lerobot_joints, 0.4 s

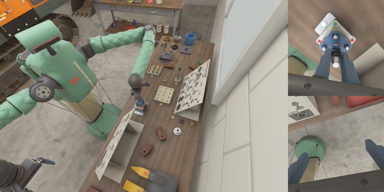R joints 28 102 -7 119 -70 102 -152, 506 -580 359, 0 0 -100, 0 -100 0, 110. L joints 97 37 -95 118 95 -87 114, 646 51 157, 0 1 -100, 55 -84 -1, 20. Torso joints 650. Base. Camera 968 -386 984, -30 48 -83, 90 42 -8
{"right_j1.pos": 27.5, "right_j2.pos": 102.4, "right_j3.pos": -7.4, "right_j4.pos": 119.4, "right_j5.pos": -70.0, "right_j6.pos": 101.8, "right_j7.pos": -152.2, "right_grip.pos": 100, "left_j1.pos": 97.3, "left_j2.pos": 37.1, "left_j3.pos": -94.9, "left_j4.pos": 118.1, "left_j5.pos": 94.6, "left_j6.pos": -86.9, "left_j7.pos": 113.9, "left_grip.pos": 18, "t1.pos": 650.4, "forward.pos": 0.0, "left.pos": 0.0, "turn_left.pos": 0.0}

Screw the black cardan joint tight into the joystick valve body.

{"right_j1.pos": 27.5, "right_j2.pos": 102.4, "right_j3.pos": -7.4, "right_j4.pos": 119.4, "right_j5.pos": -70.0, "right_j6.pos": 101.8, "right_j7.pos": -152.2, "right_grip.pos": 100, "left_j1.pos": 96.9, "left_j2.pos": 37.4, "left_j3.pos": -95.1, "left_j4.pos": 118.2, "left_j5.pos": 94.2, "left_j6.pos": -86.7, "left_j7.pos": 113.7, "left_grip.pos": 0, "t1.pos": 650.4, "forward.pos": 0.0, "left.pos": 0.0, "turn_left.pos": 0.0}
